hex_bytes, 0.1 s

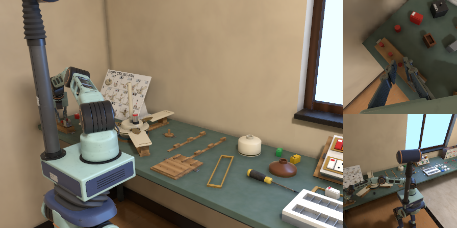R -653 622 1851, -15 87 48, 95 0 30, 22. Base. Camera 689, -1 31 95, 100 3 0

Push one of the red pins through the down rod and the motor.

800800800800800800EF9800800800
